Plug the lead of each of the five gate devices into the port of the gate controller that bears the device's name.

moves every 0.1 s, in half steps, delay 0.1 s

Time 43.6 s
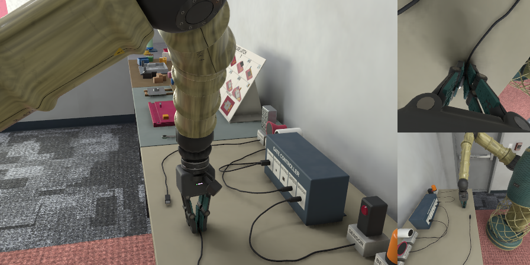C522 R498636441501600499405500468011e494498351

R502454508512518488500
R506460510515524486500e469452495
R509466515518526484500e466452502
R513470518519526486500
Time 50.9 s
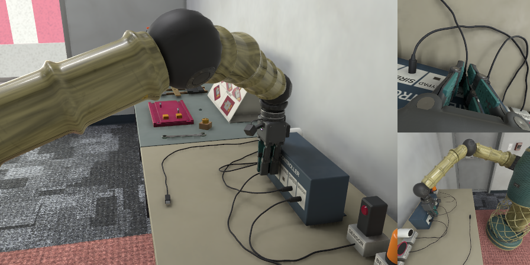C522 R549624487498600498481502598011e495524391

hold
hold
R507500500e504508500
R515500502
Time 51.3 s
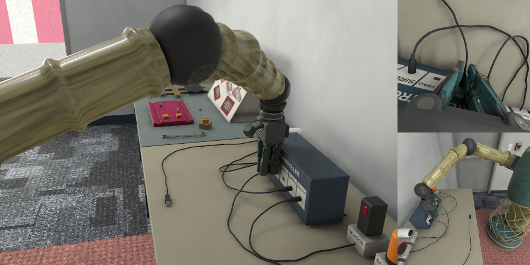C522 R549624487499600499481501598011e495522390

R521500504
R524500504
hold
hold
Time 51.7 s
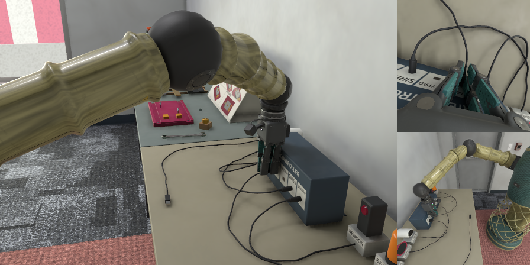C522 R549624487497600498481502598011e495524391

R510500501
R499500498
R496500498
hold
hold
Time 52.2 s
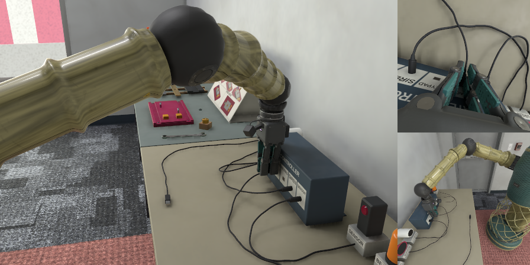C522 R549624487500600499480501598011e495522389

R497498499500500500527
hold
hold
hold
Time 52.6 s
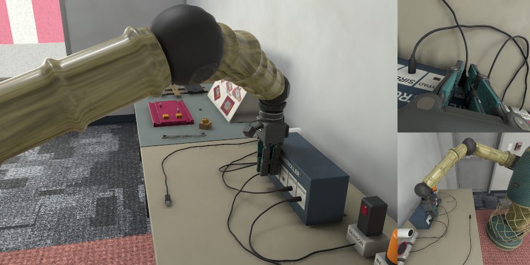C522 R549624487500600499480501598023e495522389

hold
Re507512493
Re515524486
Re517528482
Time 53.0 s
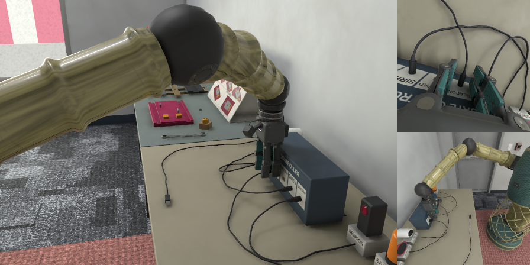C522 R548624487500600499480501598038e495522389

R494494499499502498500
R482478497501506494500
R472466496503512486500
R468470494504520479500
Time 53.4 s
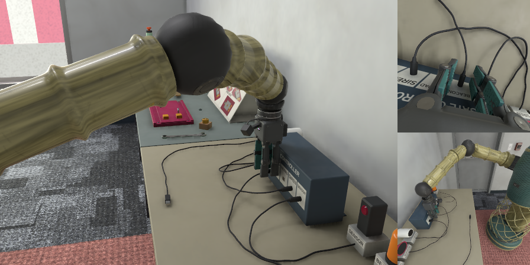C522 R547622487501600499482501598038e497523385

R468478494506526475500
R466482495509528476500
R461482493509528476500
R455484492510528478500
